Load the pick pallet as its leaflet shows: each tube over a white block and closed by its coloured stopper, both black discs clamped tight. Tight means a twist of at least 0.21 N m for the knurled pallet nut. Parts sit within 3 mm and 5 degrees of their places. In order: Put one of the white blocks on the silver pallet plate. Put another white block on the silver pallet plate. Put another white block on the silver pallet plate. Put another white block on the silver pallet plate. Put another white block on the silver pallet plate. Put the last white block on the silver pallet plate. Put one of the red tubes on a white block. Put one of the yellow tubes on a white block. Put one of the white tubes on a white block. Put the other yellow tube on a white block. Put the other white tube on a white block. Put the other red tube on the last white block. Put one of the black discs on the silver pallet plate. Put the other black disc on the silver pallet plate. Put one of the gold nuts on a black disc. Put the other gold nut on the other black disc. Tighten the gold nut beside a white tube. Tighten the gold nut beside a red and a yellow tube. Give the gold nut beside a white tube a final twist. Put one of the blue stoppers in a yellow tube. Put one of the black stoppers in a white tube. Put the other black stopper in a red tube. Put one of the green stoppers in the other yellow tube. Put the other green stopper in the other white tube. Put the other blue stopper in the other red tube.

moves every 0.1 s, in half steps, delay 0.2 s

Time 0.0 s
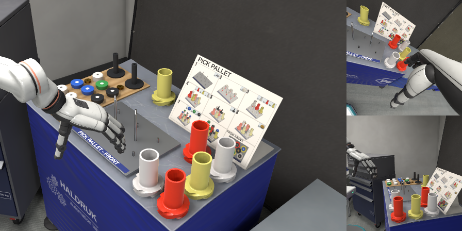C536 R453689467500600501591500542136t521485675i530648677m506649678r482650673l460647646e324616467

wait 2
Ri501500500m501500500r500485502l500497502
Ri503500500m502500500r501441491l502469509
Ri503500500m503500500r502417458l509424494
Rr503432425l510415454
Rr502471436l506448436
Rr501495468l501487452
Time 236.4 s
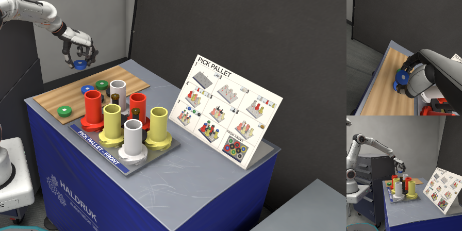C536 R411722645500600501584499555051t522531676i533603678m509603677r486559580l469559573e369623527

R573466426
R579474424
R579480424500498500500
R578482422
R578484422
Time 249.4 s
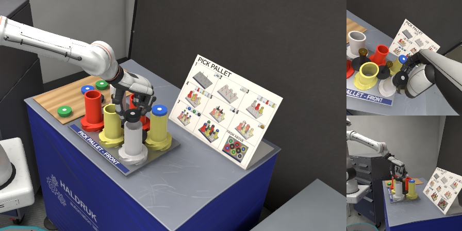C536 R478708537500600501581500559051t521529676i534602678m509602678r485561579l469559572e357615490

hold
hold
hold
hold
R500498500500498500500
hold
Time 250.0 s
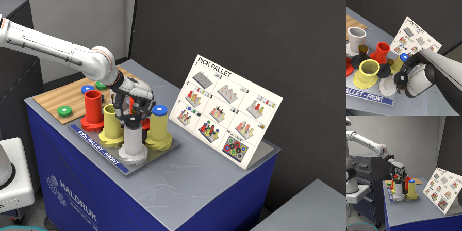C536 R478712536500600501581500559051t521529676i534602678m509602678r485561579l469559572e359615490

R503500501
R503502503502500499500
R503506501
R499508498
R499510498
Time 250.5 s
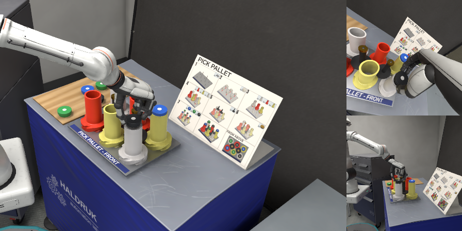C536 R479712537500600501580499560051t521529676i534602678m509602678r485561579l469559572e360615490

R499510498
R499510498
R500506500
hold
hold
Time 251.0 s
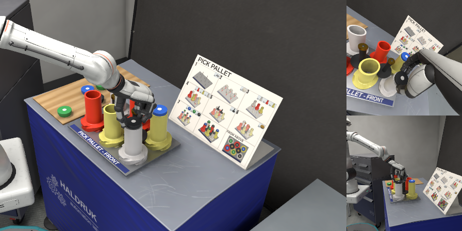C536 R479715537500600501580499560051t521529676i534601678m509602678r485561579l469559572e361615491

hold
hold
R497500499
R498500501
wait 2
Rt501511499i500494499m500494499
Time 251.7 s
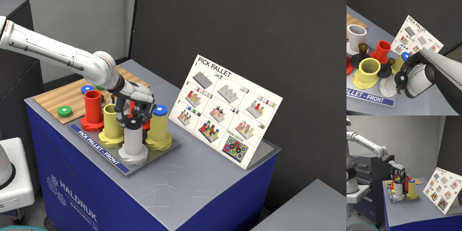C536 R479715537500600501580499560051t521529676i534601678m509602678r485561579l469559572e361615491

R500498500t500504500i500498500m500498500l500501500
R500496500t500499500i500501500m500501500l500500501
R499492498i499502500m500502500l500499500
R499480498t500499500i500502500m500502500l501499500
R498464501t500498500i500502500m500502500l501500500
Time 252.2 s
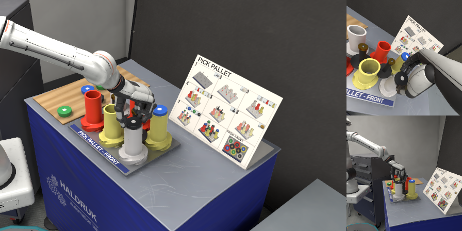C536 R479715537500600501580499560055t521527677i534603678m509603678r485561579l468559573e361615491

R496442506500502500500t500495500i500507500m500505500r500499502l501499502
R489428517t500492500i500510500m500509500r500500505
R475434541498502501500m500508500r500497508l501498507
R463454567498504501500r500499504l501499504
R455480585500506500500r501496506l502497505
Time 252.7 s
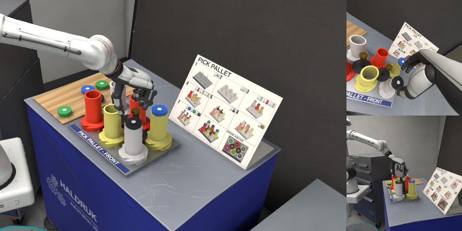C536 R476700542500600501581499558072t521520677i534613679m509612678r485560584l469557576e355616489

R452502590500506500500r501497505l501498504
R450512591500504500500
R450512589503506501500r500500503l500500502
R450512589503506501500l500500502
R450512589503506501500r499501502
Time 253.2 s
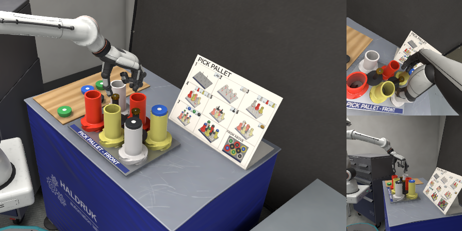C536 R465699564500600500584500554074t521519677i534614679m509614678r486556591l470555582e354616486

R449514593503508501500l500501502
R450514591503508501500r500501501
R452512590503506501500
R450514591503506501500l501500500
R452520588503506501500
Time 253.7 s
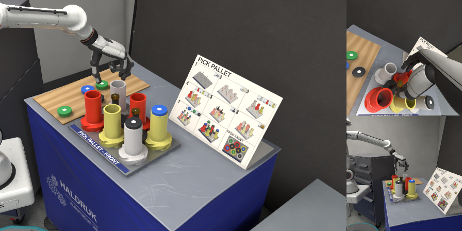C536 R451703589500600500588500548074t521519677i534614679m509614678r486557594l469555585e360615489

R453530586503506501500
R455542581501506502500
R459554573500506500500
R463570563502506499500
R470580552503506501500
